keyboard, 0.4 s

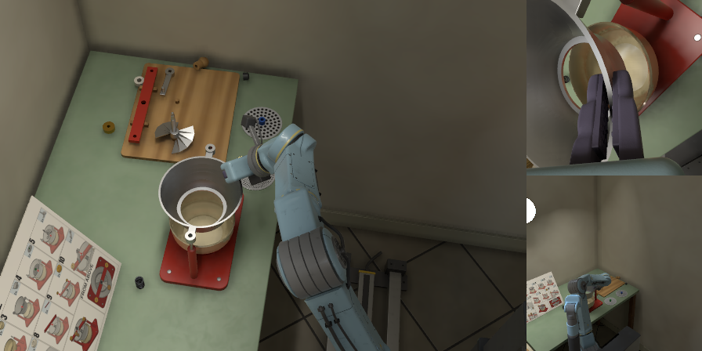R -13 1276 843, -63 75 19, 68 42 60, 5. Base. Camera 1473, 4 84 55, 100 -4 0

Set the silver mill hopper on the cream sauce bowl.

> a1 f5 s1 k1 x5
